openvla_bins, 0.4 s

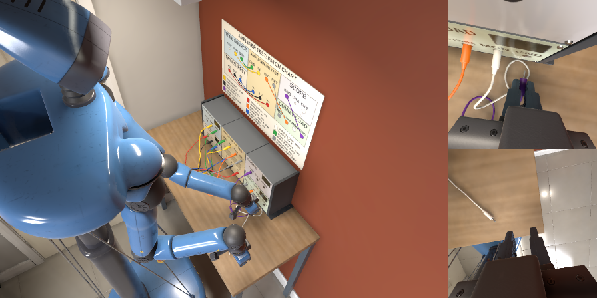R 63 425 1185, 12 61 78, 52 63 -58, 26. L 142 282 1437, 36 44 82, 52 64 -57, 11. Base. Camera 1318, 0 -67 -74

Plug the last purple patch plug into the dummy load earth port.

128 128 128 128 128 128 70 130 127 129 128 128 128 1 128 128 128
